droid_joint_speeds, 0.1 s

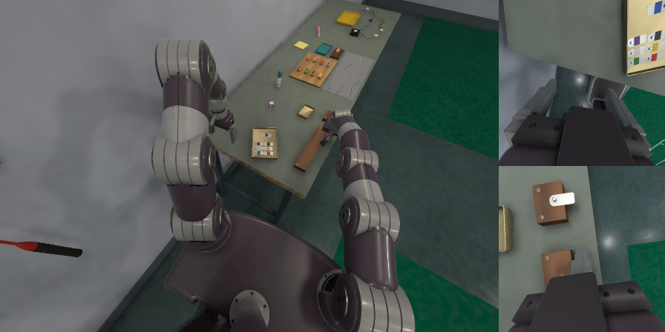R joints -14 84 4 27 -14 39 27, 728 -54 18, 47 -3 -88, -7 -100 0, 0. L joints 26 24 24 95 0 38 -26, 418 362 118, 0 0 -100, 0 -100 0, 94. Torso joints 685. Camera 3 32 745, 45 23 -86, 45 -89 0

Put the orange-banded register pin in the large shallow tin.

[0.06, -0.11, 0.05, 0.12, 0.14, 0.04, -0.15, 1.00, 0.00, 0.00, 0.00, 0.00, 0.00, 0.00, 0.00, 0.00, -0.001]
